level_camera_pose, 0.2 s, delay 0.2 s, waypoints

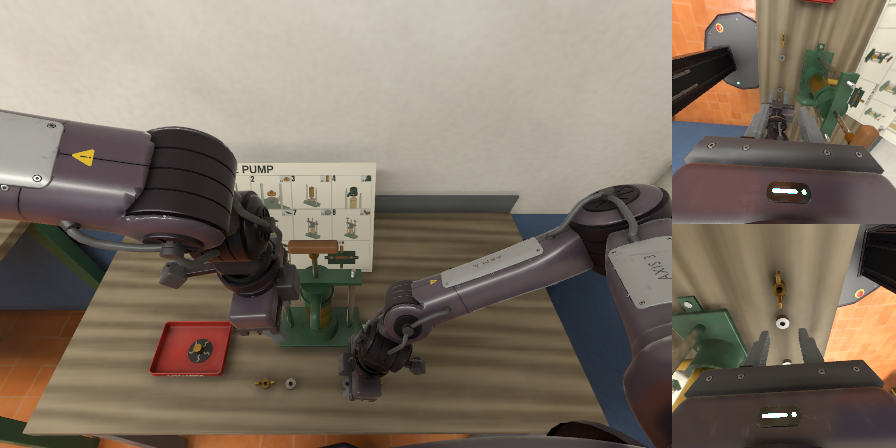R 27 729 186, -26 97 0, 0 0 -100, 42. L -80 450 200, 12 99 0, 0 0 100, 42. Base. Head -10 50. Camera 777, 0 77 64, 100 0 0
R507682297474597500500500400042 L480613300512599500500500600042 B500500500 E500500

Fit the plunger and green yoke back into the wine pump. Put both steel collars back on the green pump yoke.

R507682297474597500501500400042 L478636298518598500500500600042 E502500
